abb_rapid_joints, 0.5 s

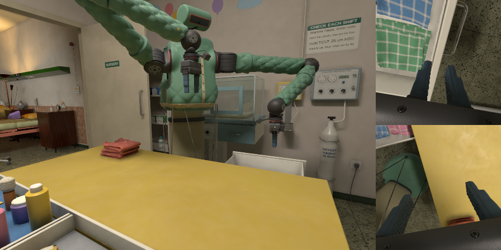R joints 125 38 -124 139 101 -64 42, 494 -99 1163, 0 0 -100, 74 -67 0, 80. L joints 82 78 -123 135 57 -65 -66, 427 383 861, 0 1 -100, -74 67 1, 22. Torso joints 802. Base. Camera 1330 -297 1143, -97 20 -16, 21 98 -2
T_ROB_R: MoveAbsJ [125.0,38.1,-123.7,138.7,100.7,-63.5,42.0], vmax, fine, tool0;
T_ROB_R: g_MoveTo 79.6;
T_ROB_L: MoveAbsJ [81.8,77.8,-122.9,135.0,56.7,-64.6,-66.2], vmax, fine, tool0;
T_ROB_L: g_MoveTo 22.0;
Set_torso [802.5];
Set_base [0.0,0.0,0.0];

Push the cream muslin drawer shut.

T_ROB_R: MoveAbsJ [124.8,38.2,-123.9,138.4,100.7,-63.5,41.7], vmax, fine, tool0;
T_ROB_L: MoveAbsJ [72.7,90.5,-124.6,136.4,38.9,-38.7,-67.2], vmax, fine, tool0;
T_ROB_L: g_MoveTo 29.1;
Set_base [0.1,0.0,0.0];
